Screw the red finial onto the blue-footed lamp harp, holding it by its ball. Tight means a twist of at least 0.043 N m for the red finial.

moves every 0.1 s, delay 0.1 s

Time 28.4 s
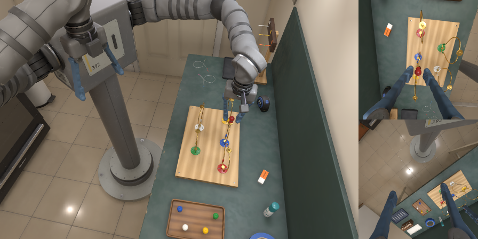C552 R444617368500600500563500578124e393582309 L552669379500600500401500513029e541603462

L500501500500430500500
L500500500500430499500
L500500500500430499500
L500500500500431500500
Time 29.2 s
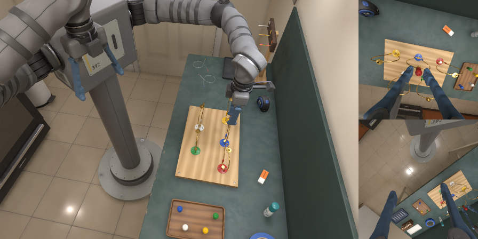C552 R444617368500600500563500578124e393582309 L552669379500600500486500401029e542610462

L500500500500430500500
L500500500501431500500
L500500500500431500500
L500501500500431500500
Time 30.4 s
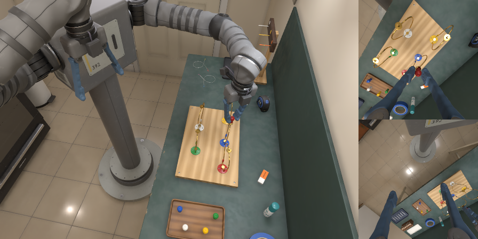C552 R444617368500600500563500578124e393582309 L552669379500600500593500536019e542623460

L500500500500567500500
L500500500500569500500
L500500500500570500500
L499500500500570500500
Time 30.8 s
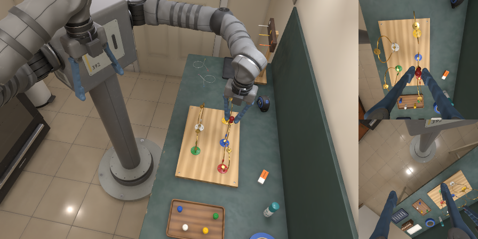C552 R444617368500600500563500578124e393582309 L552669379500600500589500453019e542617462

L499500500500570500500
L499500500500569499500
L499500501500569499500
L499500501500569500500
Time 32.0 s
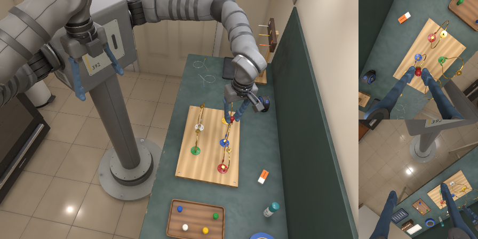C552 R444617368500600500563500578124e393582309 L552669379500600500401500484019e541604462

L500500501500570500500
L500500501500569500500
L500500501500569500500
L500500501500569500500
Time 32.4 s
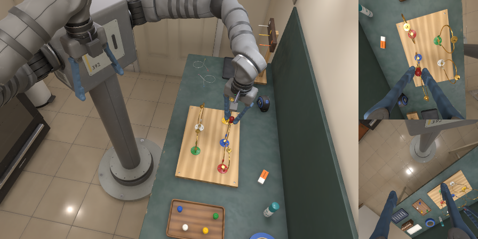C552 R444617368500600500563500578124e393582309 L552669379500600500422500563019e541601462

L500500501500570500500
L500500501500570500500
L500500501500570500500
L500500501500569500500
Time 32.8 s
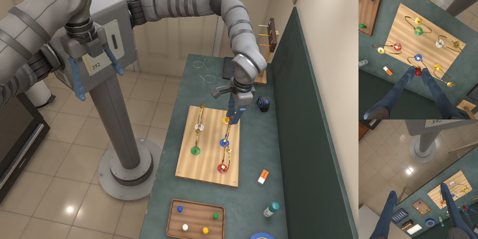C552 R444617368500600500563500578124e393582309 L552669379500600499494500600019e540598462

L500500501500566500510
L500500501500551499500
L500500501500533499500
L500500501501517500500
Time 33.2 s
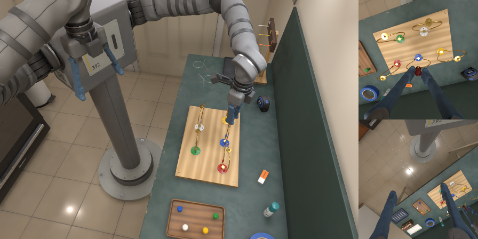C552 R444617368500600500563500578124e393582309 L552669379500600499561501579019e540596462

hold
hold
hold
hold
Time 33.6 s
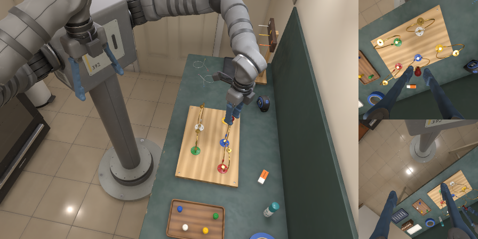C552 R444617368500600500563500578124e393582309 L552669379500600500569500573029e539595461

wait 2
L500500500500477499500e502506502
L500500500500453499500e502508502
L500500500500437500500
L500500500500432500500
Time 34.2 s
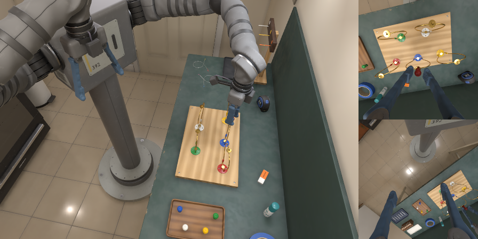C552 R444617368500600500563500578124e393582309 L552669379500600500550500586029e540597462

L500500500500431500500
L500500500500430500500
L500500500500430500500
L500500500500430500500
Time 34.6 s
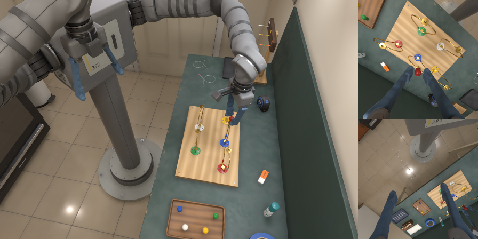C552 R444617368500600500563500578124e393582309 L551669379500600500461500592029e540599462

L500500500500431499500
L500500500500431500500
L500500500500431500500
L500500500500430500500
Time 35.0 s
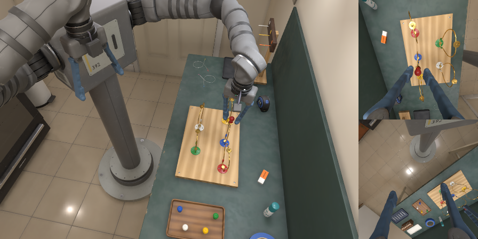C552 R444617368500600500563500578124e393582309 L551669379500600500406500534029e541601462

L500500500500430500500
L500500500500430500500e502513501
L500500500500431499500
L500500500500431499500
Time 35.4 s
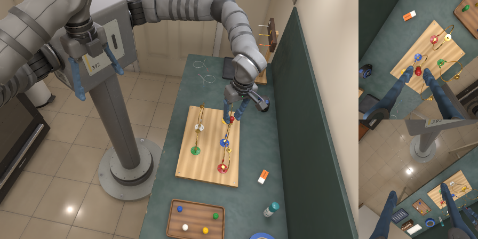C552 R444617368500600500563500578124e393582309 L552669379500600500412500452029e542605462

L500501500500431500500
L500500500500430500500
L500501500500430500500
L500500500501430500500
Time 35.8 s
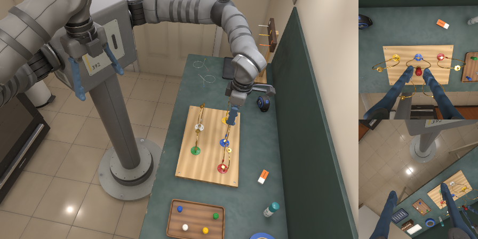C552 R444617368500600500563500578124e393582309 L552669379500600500466500406029e542609463

L500500500500431500500
L500500500500431500500
L500500500500431500500
L500500500500430500500e500517497
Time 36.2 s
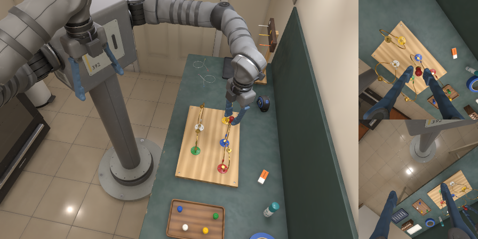C552 R444617368500600500563500578124e393582309 L552669379500600500556500417029e542613462

L500500500500430500500
L500501500500430500500
L500501500500431500500
L500500500500434500488
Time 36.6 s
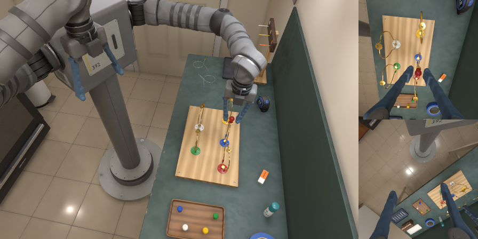C552 R444617368500600500563500578124e393582309 L552669379500600500599500486029e542618461

L500500500500449500500
L500500500500471500500
L500500500500507500500
L500500500500538500500
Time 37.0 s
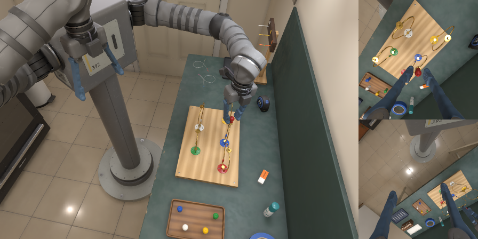C552 R444617368500600500563500578124e393582309 L552669379500600500592500538022e542622461

L500500500500559500500
L500500500500567500500
L500500500500569500500
L500500500500569500500
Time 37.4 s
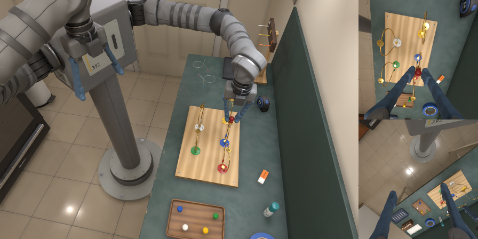C552 R444617368500600500563500578124e393582309 L552669379500600500599500483019e542618461

L499500500501570500500
L499500500500570500500
L499500500500570500500e500489501
L499500501500569500500e500491501
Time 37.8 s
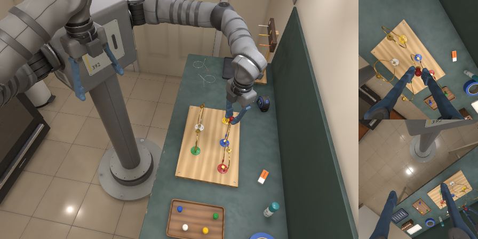C552 R444617368500600500563500578124e393582309 L552670379500600500544500410019e542613462

L499500501500569500500
L499500501500570500500
L499500501500570500500
L499500501500570500500
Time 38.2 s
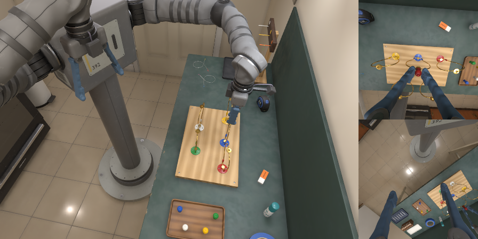C552 R444617368500600500563500578124e393582309 L552670379500600500463500407019e542609462

L499500501500569500500
L499500501500569500500
L499500502500569500500
L499500502500570500500
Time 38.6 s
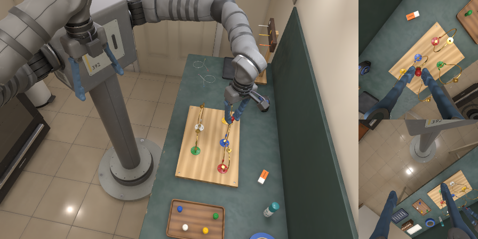C552 R444617368500600500563500578124e393582309 L552670379500600500407500464019e542605462

L500500502500570500500
L500500501500570500500
L500500501500569500500
L500500501500569500500
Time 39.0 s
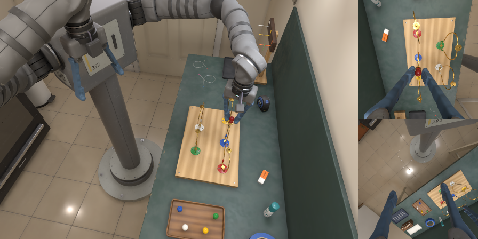C552 R444617368500600500563500578124e393582309 L552670379500600499411500546019e541601462

L500500501500569499500
L500500501500570499500
L500500501500570499500
L500500501501570500500
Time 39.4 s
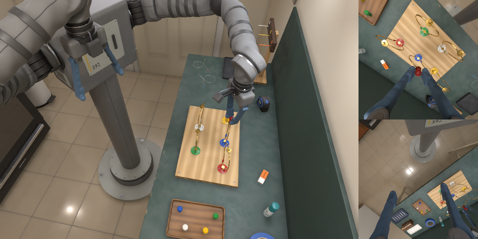C552 R444617368500600500563500578124e393582309 L552670379500600499474501597019e540598462

L500500501501569500500
L500500501501566500510
L500500501500551500500
L500500501500533500500
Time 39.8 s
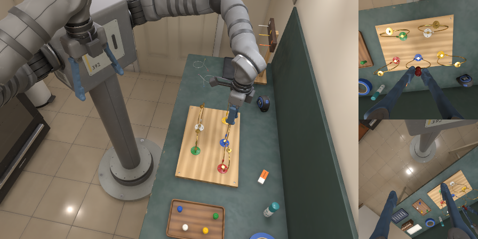C552 R444617368500600500563500578124e393582309 L552670379500600500552500586019e540596462

L500500500500517500500
hold
hold
hold
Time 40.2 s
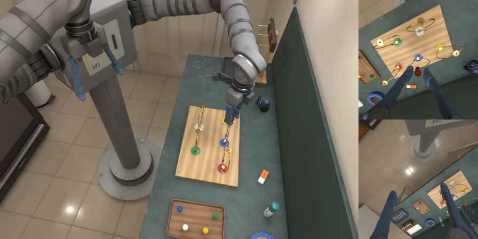C552 R444617368500600500563500578124e393582309 L552670379500600500569500572029e539595462

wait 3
L500500500500476500500e502505501
L500500500500453500500e502507501
L500500500500437500500e502508501
L500500500500432500500e502507501
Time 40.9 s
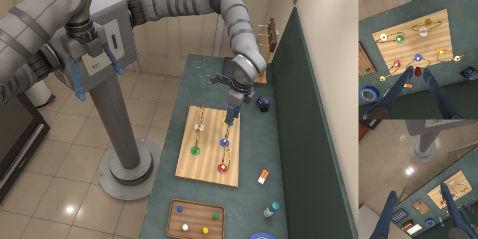C552 R444617368500600500563500578124e393582309 L552670379500600500550500586029e540596462

L500499500500431500500e502507501
L500500501500430500500
L501500500500431500500
L500500500500431500500
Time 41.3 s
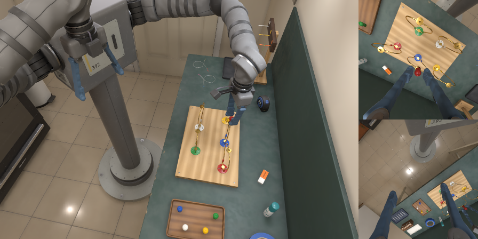C552 R444617368500600500563500578124e393582309 L552670379500600500471500596029e540599462

L501500500500431500500
L500500500500430500500
L500501500500430500500
L500500500500430500500
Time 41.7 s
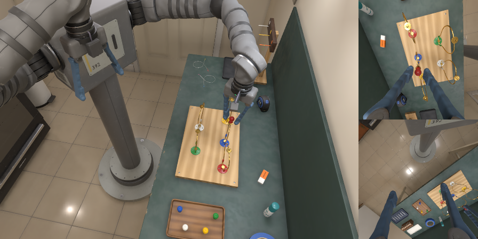C552 R444617368500600500563500578124e393582309 L552670379500600500410500543029e541601462

L500500500500430500500
L500500500500430500500
L500500500500431500500e502513500
L500500500501431500500
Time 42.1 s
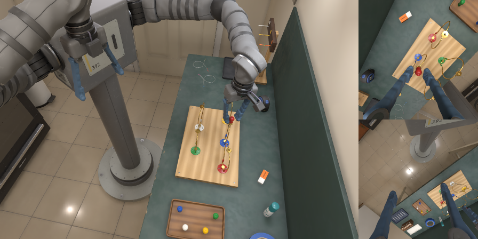C552 R444617368500600500563500578124e393582309 L552670379500600500408500462029e542604462

L500501500501431500500
L500500500500430500500
L499500500500430500500
L500500500500431499500
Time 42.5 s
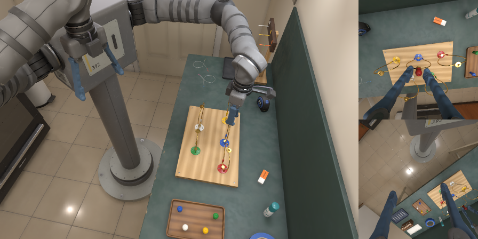C552 R444617368500600500563500578124e393582309 L552670379500600500466500406029e542608462

L500500500501431500500
L500500500501431500500
L500500500500430500500
L500501500500430500500
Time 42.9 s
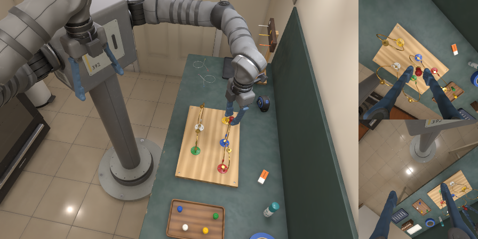C552 R444617368500600500563500578124e393582309 L552670379500600500547500412029e542612462

L500500500500430500500e500517498
L500500500500431500500e499518497
L500500500500431500500
L500500500500434500488
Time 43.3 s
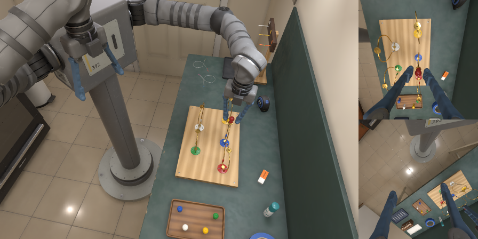C552 R444617368500600500563500578124e393582309 L552670379500600500597500475029e542618462

L500501500500449500500
L500500500500471500500
L500500500501507500500
L500500500500538500500
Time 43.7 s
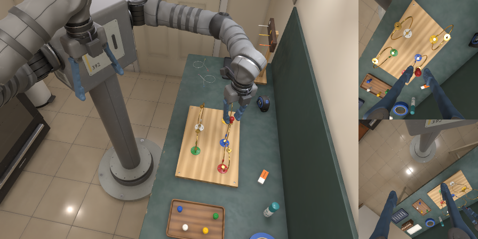C552 R444617368500600500563500578124e393582309 L552670379500600500593500538029e542622461

L500500500500559500500
L500500500500567500500
L500500500500569500500
L500500500500569500500
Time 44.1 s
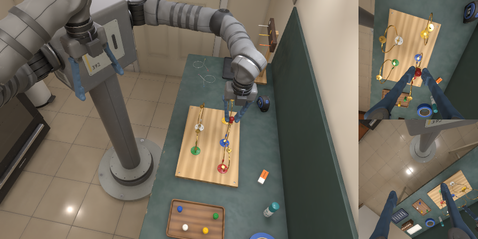C552 R444617368500600500563500578124e393582309 L552670379500600500598500483019e542618461

L499500500500569500500
L499500500500570500500
L499500500500570500500
L499500500500570500500
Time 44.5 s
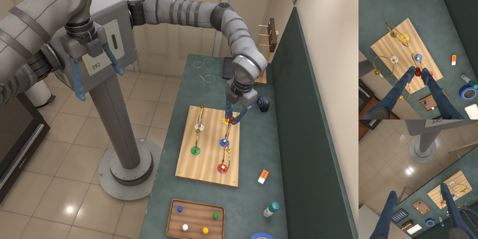C552 R444617368500600500563500578124e393582309 L552670379500600500554500416019e542612462

L499500501500569500500
L499500501500569500500e500491501
L499500501500570500500e499492501
L499500501500570500500
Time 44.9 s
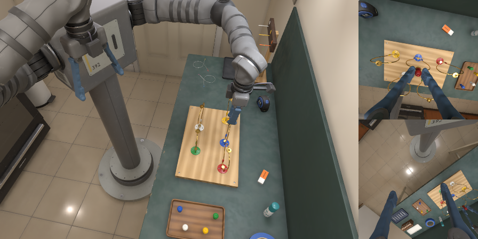C552 R444617368500600500563500578124e393582309 L552670379500600500474500404019e542608462

L499500501500570500500
L499500502500569500500
L499500502500569500500
L499500502500569500500
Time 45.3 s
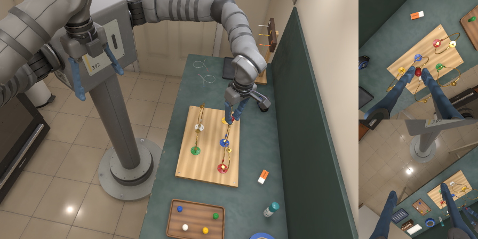C552 R444617368500600500563500578124e393582309 L552670379500600500411500455019e542605462

L500500502500570500500
L500500502500570500500
L500500501501570500500
L500500501501569500500
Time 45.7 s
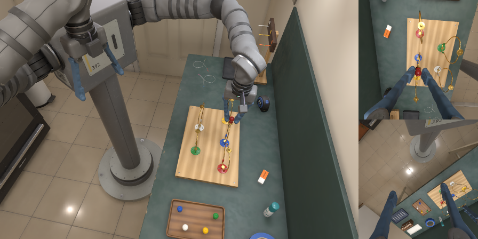C552 R444617368500600500563500578124e393582309 L552670379500600499407500536019e541601462

L500500501500569500500
L500500501500569500500
L500500501500570500500
L500500501500570500500
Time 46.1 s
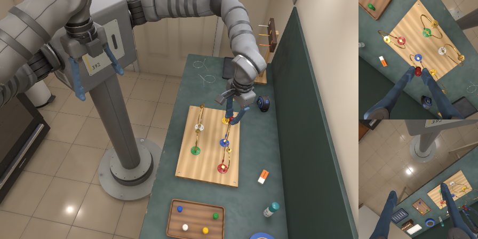C552 R444617368500600500563500578124e393582309 L552670379500600500464500593019e540598462

L500500501500570500500
L500500501500566500510
L500500501500551500500
L500500501500533500500
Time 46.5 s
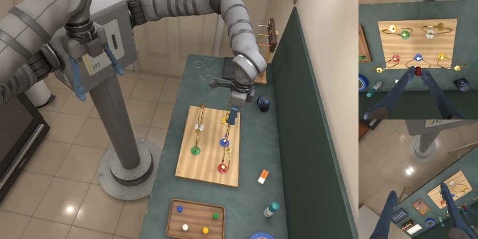C552 R444617368500600500563500578124e393582309 L552670379500600500544501590019e540596462

L500500501500516499500
hold
L500500500500502500500
hold
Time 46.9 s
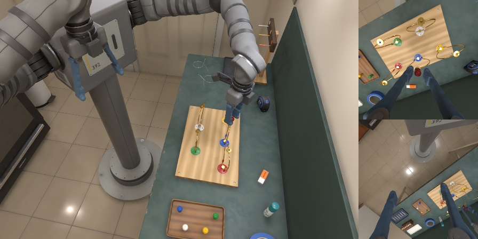C552 R444617368500600500563500578124e393582309 L552670380500600500568500573029e540595462

hold
hold
hold
hold
L500500499501477500500
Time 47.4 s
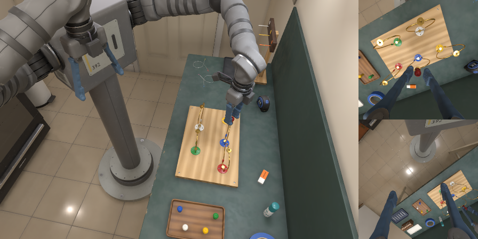C552 R444617368500600500563500578124e393582309 L552670380500600500569500573029e540595462

L500500499501454500500e501507499
L500500500500437500500
L500500500500432500500
L500500500500430499500
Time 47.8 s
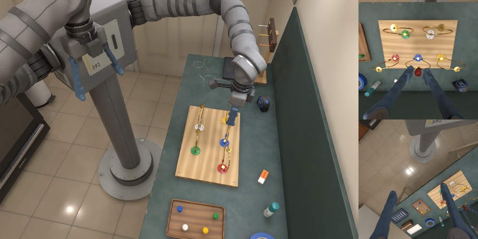C552 R444617368500600500563500578124e393582309 L552670379500600500523500597029e540597462

L500500500500430500500
L500500500500430500500
L500500501500431500500
L500500500500431500500
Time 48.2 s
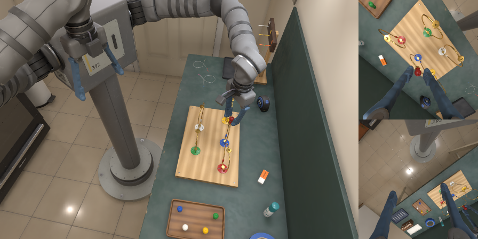C552 R444617368500600500563500578124e393582309 L552670379500600500443500582029e541599462

L500500500500431500500
L500500500500430500500
L501500500500430500500
L500500500500430500500
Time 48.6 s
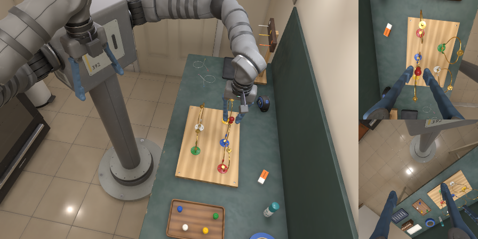C552 R444617368500600500563500578124e393582309 L552670379500600500401500513029e541602462

L500500500500430500500e502512500
L500500500500431500500e502513500
L500500500500431500500
L500500500501431500500
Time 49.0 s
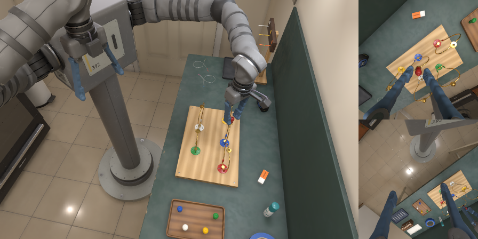C552 R444617368500600500563500578124e393582309 L552670379500600500424500435029e542605462

L500500500501430500500
L500500500501430500500
L500500500500430500500
L500500500500431499500
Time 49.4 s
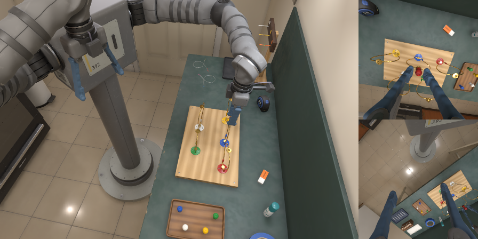C552 R444617368500600500563500578124e393582309 L552670379500600500497500400029e542609462

L500501500500431499500
L500500500500431500500
L500501500500430500500e500517497
L500500500500430500500
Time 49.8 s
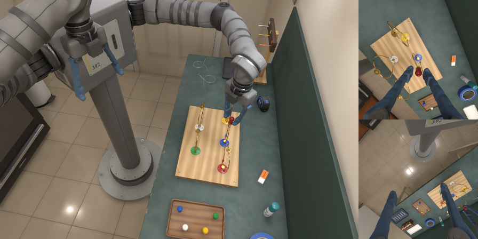C552 R444617368500600500563500578124e393582309 L552670379500600500572500430029e542613462

L499501500500430500500
L500500500500431500500
L500500500500434501488
L500500500500449501500
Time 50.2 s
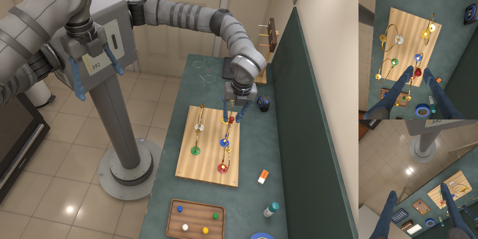C552 R444617368500600500563500578124e393582309 L552670379500600500600500506029e542619462

L500500500500471500500
L500500500500507500500
L500500500500539500500
L500500500500559500500
